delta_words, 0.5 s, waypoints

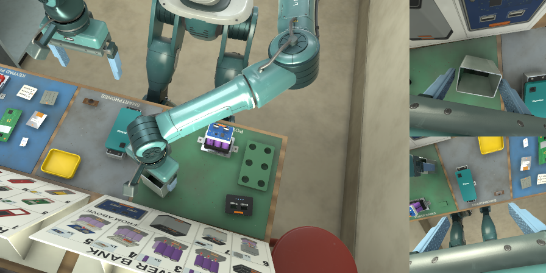R -221 563 440, 0 100 0, -97 0 26, 110. L -89 746 264, -1 100 1, -80 -1 61, 82. Base. Camera 815, 3 90 44, 100 -4 0

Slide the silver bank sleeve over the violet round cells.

R right 0 L right 0 close 26 B500500500
